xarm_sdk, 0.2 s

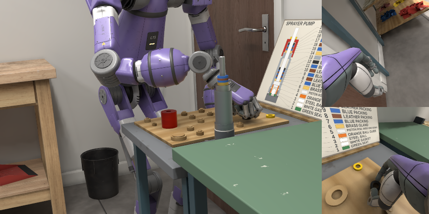R 545 -39 787, -6 34 -94, 99 17 0, 11, tips 18 28 107, 18 64 108, 7 44 71, -10 40 63. L 197 276 435, 0 0 -100, -100 1 0, 34, tips 15 -22 124, 21 -72 125, 4 -71 126, -12 -72 122. Base. Camera 1365 -990 1121, -78 59 -22, 62 78 -7
right.set_servo_cartesian([544.6, -39.3, 787.5, 179.9, -19.9, 99.6])
right.set_gripper_position(99)
right.move_thumb(17.8, 27.8, 106.6)
right.move_index(17.6, 64.3, 108.2)
right.move_middle(6.5, 43.6, 71.0)
right.move_ring(-9.9, 40.0, 62.8)
left.set_servo_cartesian([197.1, 276.4, 434.6, 180.0, 0.1, -90.3])
left.set_gripper_position(303)
left.move_thumb(15.2, -22.3, 124.4)
left.move_index(21.0, -71.8, 125.3)
left.move_middle(4.1, -71.4, 125.6)
left.move_ring(-12.4, -72.1, 121.6)
base.move(0.0, 0.0, 0.0)

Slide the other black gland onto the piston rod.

right.set_servo_cartesian([552.2, -53.8, 821.5, 179.9, -19.9, 99.5])
right.set_gripper_position(0)
right.move_thumb(17.5, 31.4, 104.2)
right.move_index(18.7, 58.0, 104.7)
right.move_middle(6.5, 43.6, 68.7)
right.move_ring(-9.9, 40.1, 60.4)
left.set_gripper_position(305)
left.move_thumb(14.8, -22.5, 124.9)
left.move_index(20.9, -71.2, 125.4)
left.move_middle(4.1, -71.5, 125.6)
left.move_ring(-12.5, -72.5, 121.7)
base.move(-0.1, -0.1, 0.0)
